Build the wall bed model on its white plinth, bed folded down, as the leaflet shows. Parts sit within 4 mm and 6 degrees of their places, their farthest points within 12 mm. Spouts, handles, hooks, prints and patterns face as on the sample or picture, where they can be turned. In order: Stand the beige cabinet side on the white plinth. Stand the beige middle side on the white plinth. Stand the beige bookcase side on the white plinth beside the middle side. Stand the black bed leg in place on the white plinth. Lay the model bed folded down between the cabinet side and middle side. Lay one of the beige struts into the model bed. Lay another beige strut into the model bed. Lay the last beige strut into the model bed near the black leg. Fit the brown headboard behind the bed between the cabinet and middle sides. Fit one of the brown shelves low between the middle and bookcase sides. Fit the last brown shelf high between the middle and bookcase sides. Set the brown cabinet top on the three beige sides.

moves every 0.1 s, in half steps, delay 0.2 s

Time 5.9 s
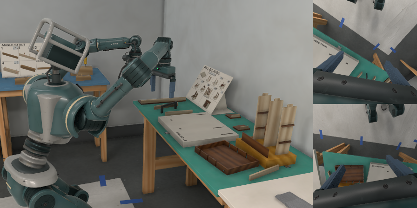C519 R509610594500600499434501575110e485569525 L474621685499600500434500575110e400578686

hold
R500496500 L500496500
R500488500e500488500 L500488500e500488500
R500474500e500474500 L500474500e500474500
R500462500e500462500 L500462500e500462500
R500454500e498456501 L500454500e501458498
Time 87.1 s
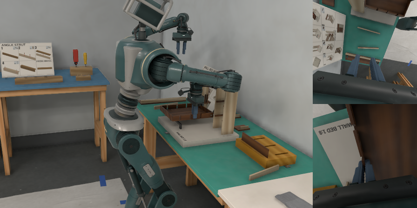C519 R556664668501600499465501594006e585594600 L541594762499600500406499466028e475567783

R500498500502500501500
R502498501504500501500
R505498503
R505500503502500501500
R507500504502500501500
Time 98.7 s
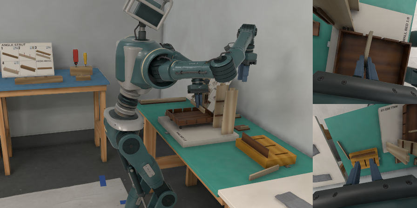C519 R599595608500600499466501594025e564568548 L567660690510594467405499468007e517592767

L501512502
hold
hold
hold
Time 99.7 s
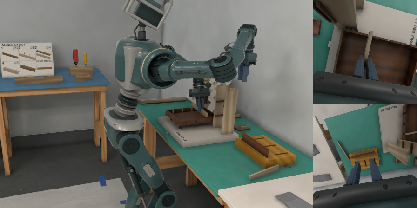C519 R599595608500600499466501594025e564568548 L568663690511594468406499466007e518594766

L500510500
L500510500
L500512500
L500512500
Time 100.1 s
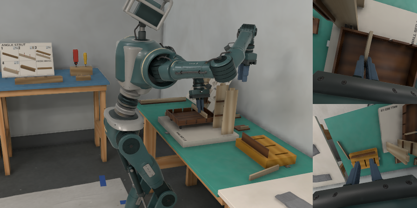C519 R599595608500600499466501594025e564568548 L568665690510594468406499466007e518595766

L500512500
L500510500
L500510500
L500510500
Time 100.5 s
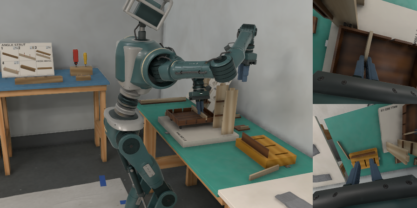C519 R599595608500600499466501594025e564568548 L568668690510594468406499466007e518596765

L500512500
L500510500
L500508500
L500506500
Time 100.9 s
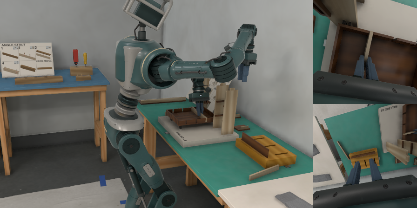C519 R599595608500600499466501594025e564568548 L568670690510594468406499466007e518597765

hold
hold
L501504502502500501517
hold
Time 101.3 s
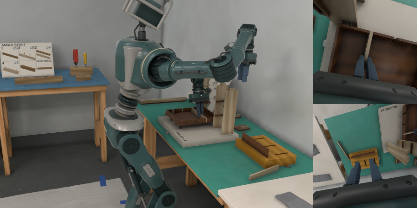C519 R599595608500600499466501594025e564568548 L568671690511594467406499466007e518598765

hold
hold
hold
hold
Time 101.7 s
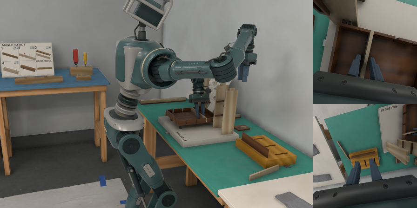C519 R599595608500600499466501594025e564568548 L568671690510594468406499466024e518598765

L500492500
L498480501
L495462504500494500500
L488446510502488499500
L477426520505476503500e480450525
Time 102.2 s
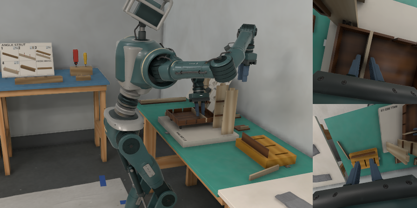C519 R599595608500600499466501594025e564568548 L568670690510594468406499466024e518597765

L463416528507464504509
L453416544508454506500
L449426560511448507500
L449446579509448508500
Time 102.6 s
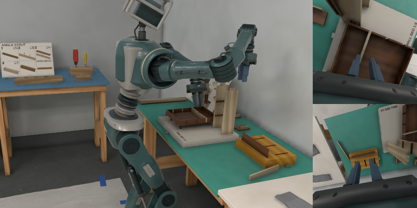C519 R599595608500600499466501594025e564568548 L563655694514595474413499451024e514588770

L452468594509448510500
L459494605507448510500
L465516605505448511500e419496529
L474538598506446513500
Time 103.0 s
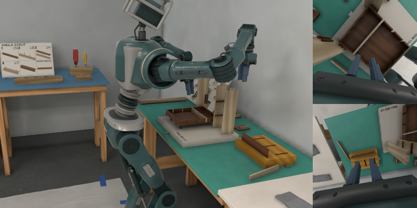C519 R599595608500600499466501594025e564568548 L553643710517598486437500422030e500581778

L483552587506442513500
L491566574505438515500
L496572562502436514500
L497576553500440515500
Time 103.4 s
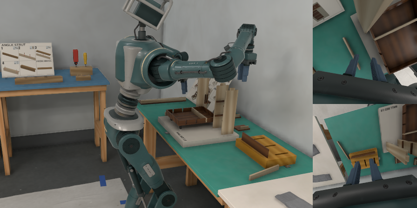C519 R599595608500600499466501594025e564568548 L547650731512599496473499404033e486582783

L500572546500448513500
L500562535500460508500
L499552523500472506500
L500536513499484502500
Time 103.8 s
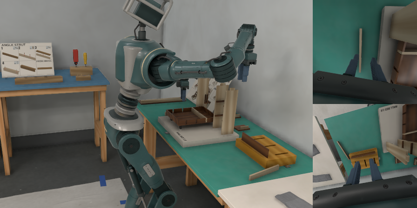C519 R599595608500600499466501594025e564568548 L546665743502600500517500401033e486588783

L501522504500494500500
L500510500
hold
L500500500500500500500
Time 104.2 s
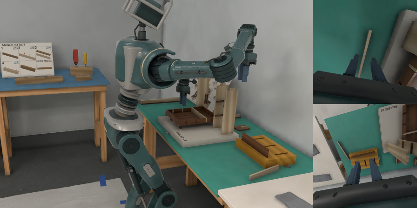C519 R599595608500600499466501594025e564568548 L546674746499600500531500405033e487591782

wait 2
L500506500
L500516500
L500530500e510506497
L500540500e511508496
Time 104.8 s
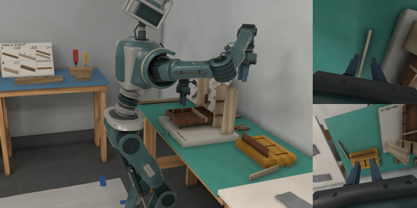C519 R599595608500600499466501594025e564568548 L546674746499600500530500405033e487591782

L500546500
L500546500
L500534500
L500522500
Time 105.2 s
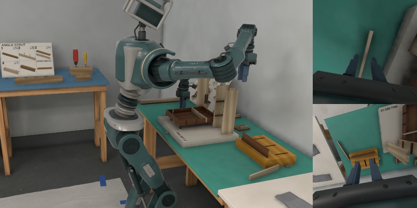C519 R599595608500600499466501594025e564568548 L546682746499600500530501405033e489594781

hold
L500504500
hold
L500500500500500500467
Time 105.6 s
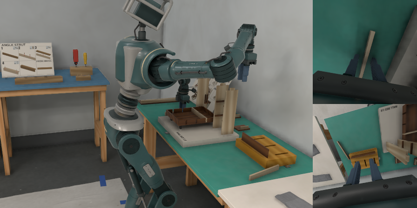C519 R599595608500600499466501594025e564568548 L546687746499600500530500405033e491596781

hold
hold
hold
hold
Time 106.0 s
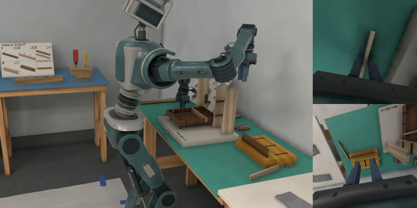C519 R599595608500600499466501594025e564568548 L546688746499600500530500405015e491596781

hold
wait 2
L500492500
L498482501
L494468495500506500500
